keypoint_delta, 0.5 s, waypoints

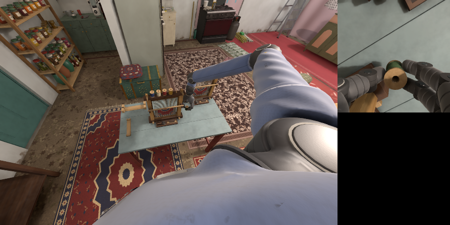R 180 901 724, 0 100 1, 92 0 -39, 23, tips 0 -24 176, 15 22 178, -15 22 177. Base. Head -23 53. Camera 994, 0 81 59, 100 0 0

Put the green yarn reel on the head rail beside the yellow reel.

R491348537520500500483499496t500506498i500494498m500496499 B500500500 E500500
